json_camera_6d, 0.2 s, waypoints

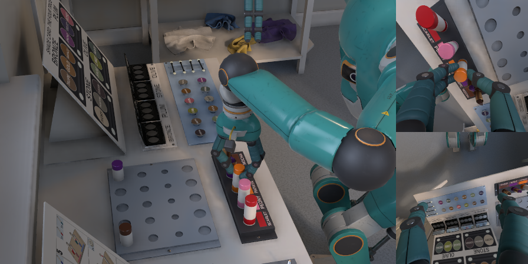R 124 -262 1283, 0 80 60, 0 60 -80, 126, tips 0 -75 146, 12 74 147, -12 74 147. L 84 79 1138, 4 81 59, -94 -16 29, 12, tips 0 15 144, 12 -13 146, -12 -15 146. Camera 816, 0 -80 -60
{"right": {"position": [0.124, -0.262, 1.283], "rotation": [1.000, 0.000, 0.005, 0.004, 0.601, -0.799], "gripper": 0.126, "thumb": [0.000, -0.075, 0.146], "index": [0.012, 0.074, 0.147], "middle": [-0.012, 0.074, 0.147]}, "left": {"position": [0.084, 0.079, 1.138], "rotation": [-0.328, 0.568, -0.755, -0.944, -0.164, 0.286], "gripper": 0.012, "thumb": [0.000, 0.015, 0.144], "index": [0.012, -0.013, 0.146], "middle": [-0.012, -0.015, 0.146]}}

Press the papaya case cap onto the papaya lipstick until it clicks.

{"right": {"position": [0.124, -0.262, 1.282], "rotation": [1.000, 0.000, 0.006, 0.005, 0.601, -0.799], "gripper": 0.126, "thumb": [0.000, -0.075, 0.146], "index": [0.012, 0.074, 0.147], "middle": [-0.012, 0.074, 0.147]}, "left": {"position": [0.084, 0.075, 1.135], "rotation": [-0.327, 0.569, -0.754, -0.944, -0.164, 0.286], "gripper": 0.000, "thumb": [0.000, -0.011, 0.130], "index": [0.012, 0.009, 0.137], "middle": [-0.012, 0.008, 0.135]}}
